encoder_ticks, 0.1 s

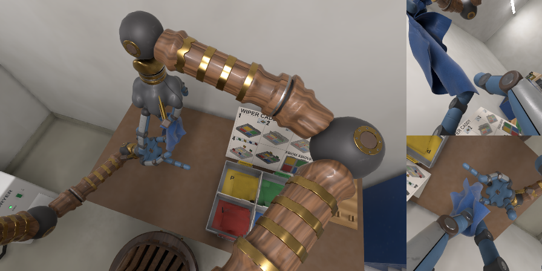R joints 32 93 -77 116 99 -100 5, 558 -43 543, 0 0 -100, 17 98 0, 0, tips 0 -11 183, 116 0 177, -2 8 183, -116 0 177. L joints 63 13 -83 77 141 -83 -20, 548 -26 321, 0 -82 57, -100 0 0, 7, tips 0 13 179, 146 0 157, 0 -14 179, -146 0 157. Torso joints 590. Base. Camera 257 -259 1090, 45 15 -88, 31 -95 0
2413,3110,1167,3373,3169,913,2110,0,0,-11,183,116,0,177,-2,8,183,-116,0,177,2766,2195,1099,2922,3652,1104,1824,7,0,13,179,146,0,157,0,-14,179,-146,0,157,590,0,0,2048

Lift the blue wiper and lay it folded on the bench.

2413,3110,1167,3373,3169,913,2110,0,0,28,156,116,0,177,0,-42,144,-116,0,176,2766,2195,1100,2922,3652,1104,1824,0,0,8,179,146,0,157,0,-8,179,-146,0,157,590,0,0,2048
